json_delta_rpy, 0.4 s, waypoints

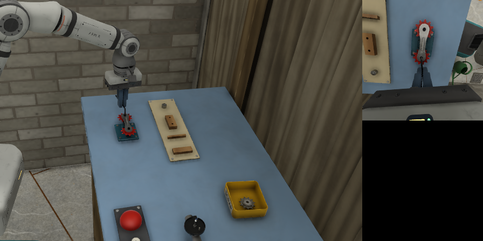R 492 275 77, -3 -3 -100, -92 -40 4, 3. Camera 529 -864 910, 12 78 -61, 99 -7 11

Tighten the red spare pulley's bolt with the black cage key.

{"arm": {"position": {"x": 18.7, "y": 1.0, "z": -0.9}, "rotation": {"roll": 0.2, "pitch": 0.3, "yaw": -34.8}, "grip": 0.00}}
